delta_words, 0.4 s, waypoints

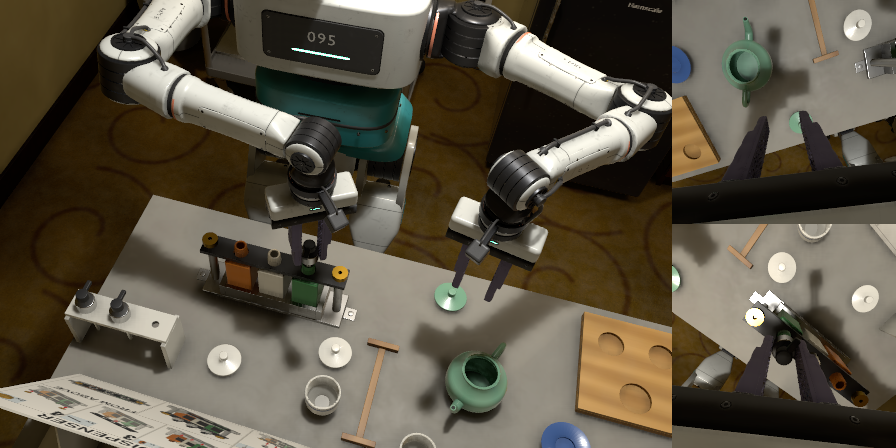R 4 944 628, 0 100 0, -96 0 -28, 31. L 266 927 566, 0 100 0, -90 0 43, 42. Base. Camera 1110, 4 81 59, 100 -5 0

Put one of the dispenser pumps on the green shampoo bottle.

R down 23 tipaway 0 close 31 L right 0 B500500500
